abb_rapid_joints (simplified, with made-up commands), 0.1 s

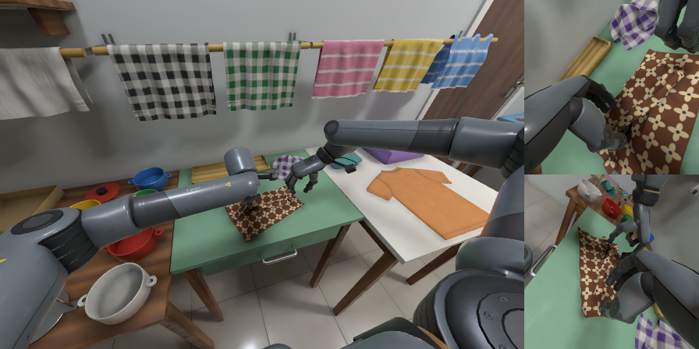R joints 85 91 -96 102 143 -52 -70, 529 -292 863, 1 7 -100, 24 97 7, 30, tips 17 23 123, 26 70 124, 6 70 124, -13 40 67. L joints 75 25 -75 95 52 -77 71, 559 -114 839, -16 5 -99, -95 27 17, 49, tips 17 -14 124, 27 -80 125, 6 -80 125, -13 -40 66. Torso joints 554. Base. Head -17 40. Camera 131 -25 1319, 73 -23 -64, -30 -95 0
T_ROB_R: MoveAbsJ [85.4,90.6,-95.6,102.3,142.8,-51.6,-70.4], v10, fine, tool0;
T_ROB_R: g_MoveTo 30.2;
T_ROB_R: Set_thumb [16.8,23.5,123.4];
T_ROB_R: Set_index [25.6,69.9,124.2];
T_ROB_R: Set_middle [5.6,70.4,124.4];
T_ROB_R: Set_ring [-13.1,40.4,66.5];
T_ROB_L: MoveAbsJ [75.0,25.1,-75.3,94.6,52.1,-76.9,71.2], v10, fine, tool0;
T_ROB_L: g_MoveTo 49.0;
T_ROB_L: Set_thumb [16.9,-14.1,123.8];
T_ROB_L: Set_index [26.5,-79.5,124.7];
T_ROB_L: Set_middle [5.6,-79.7,124.9];
T_ROB_L: Set_ring [-13.1,-40.0,66.5];
Set_torso [554.3];
Set_base [0.0,0.0,0.0];
Set_head [-17.3,40.0];

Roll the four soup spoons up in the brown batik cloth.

T_ROB_R: MoveAbsJ [85.4,90.6,-95.7,102.3,142.7,-51.6,-70.3], v10, fine, tool0;
T_ROB_R: g_MoveTo 29.8;
T_ROB_R: Set_thumb [17.0,23.7,123.5];
T_ROB_R: Set_index [25.9,70.1,123.9];
T_ROB_R: Set_middle [5.6,70.5,123.6];
T_ROB_R: Set_ring [-13.1,40.0,66.6];
T_ROB_L: MoveAbsJ [74.5,25.1,-75.7,95.5,51.4,-77.0,72.1], v40, fine, tool0;
T_ROB_L: g_MoveTo 48.9;
T_ROB_L: Set_thumb [16.9,-14.7,123.8];
T_ROB_L: Set_index [26.3,-79.2,124.8];
T_ROB_L: Set_middle [5.6,-79.4,124.8];
T_ROB_L: Set_ring [-13.3,-40.0,66.6];
